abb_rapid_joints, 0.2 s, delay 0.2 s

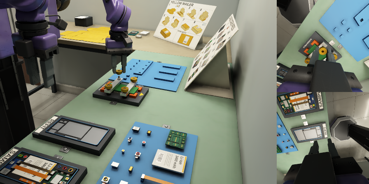R joints 146 71 42 131 74 102 -69, 381 -268 157, 0 0 -100, -100 0 0, 33. L joints 144 -6 26 106 -4 -46 172, 457 68 78, 1 0 -100, 84 55 0, 27. Torso joints 699. Base. Camera 785 -702 411, -27 85 -46, 95 32 4
T_ROB_R: MoveAbsJ [145.7,70.8,41.9,130.9,74.3,101.5,-69.5], vmax, fine, tool0;
T_ROB_R: g_MoveTo 33.1;
T_ROB_L: MoveAbsJ [143.7,-6.1,25.6,105.6,-4.4,-46.3,172.5], vmax, fine, tool0;
T_ROB_L: g_MoveTo 26.9;
Set_torso [698.7];
Set_base [0.0,0.0,0.0];

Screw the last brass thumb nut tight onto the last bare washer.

T_ROB_R: MoveAbsJ [145.9,70.8,41.9,130.9,74.4,101.7,-69.6], vmax, fine, tool0;
T_ROB_L: MoveAbsJ [143.5,-7.2,24.8,105.6,-3.0,-45.3,170.7], vmax, fine, tool0;
T_ROB_L: g_MoveTo 0.0;
Set_torso [697.3];
